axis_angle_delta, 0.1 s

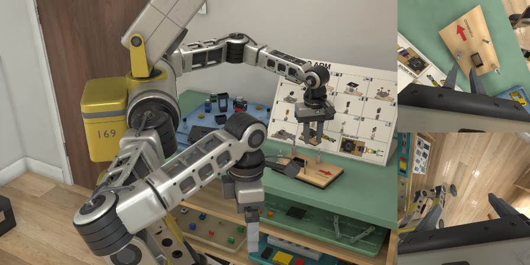R 220 -409 249, 0 0 -100, 0 -100 0, 110. L 528 169 101, 0 2 -100, -100 -2 0, 28. Base. Camera 90 -1194 876, 5 88 -46, 99 -9 -6

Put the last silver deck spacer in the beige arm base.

right position: 0.0 0.0 0.0
left position: -3.4 3.5 0.2; rotation: 0.60 0.04 -0.80 2.5
base: 0.0 0.0 0.0
